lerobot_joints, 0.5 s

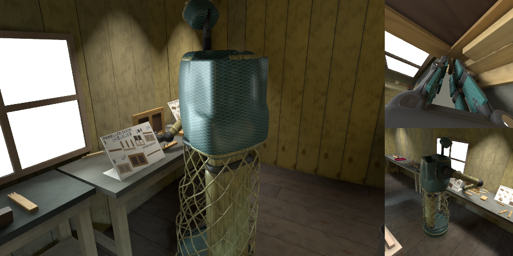R joints 73 21 54 95 122 -39 31, 716 171 72, 56 81 -19, 13 -32 -94, 15. Torso joints 818. Base. Camera -1017 830 738, 79 -53 -29, -57 -82 -4
{"j1.pos": 73.4, "j2.pos": 21.3, "j3.pos": 54.5, "j4.pos": 95.5, "j5.pos": 121.7, "j6.pos": -39.5, "j7.pos": 31.4, "grip.pos": 13, "t1.pos": 818.4, "forward.pos": 0.0, "left.pos": 0.0, "turn_left.pos": 0.0}

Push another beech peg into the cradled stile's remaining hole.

{"j1.pos": 76.2, "j2.pos": 22.7, "j3.pos": 53.4, "j4.pos": 93.0, "j5.pos": 96.9, "j6.pos": -27.4, "j7.pos": 56.2, "grip.pos": 13, "t1.pos": 818.4, "forward.pos": -0.1, "left.pos": 0.0, "turn_left.pos": 0.0}
